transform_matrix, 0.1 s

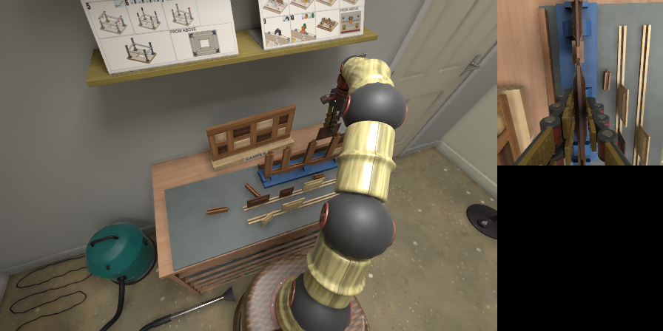R 589 -448 289, -2 0 -100, -100 3 2, 13. Camera 48 159 945, 57 -22 -79, -36 -93 0
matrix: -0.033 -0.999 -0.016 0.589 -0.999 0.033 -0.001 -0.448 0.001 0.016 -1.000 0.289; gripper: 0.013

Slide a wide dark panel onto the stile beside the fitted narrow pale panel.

matrix: -0.033 -0.999 -0.017 0.589 -0.999 0.033 -0.001 -0.448 0.001 0.017 -1.000 0.277; gripper: 0.007
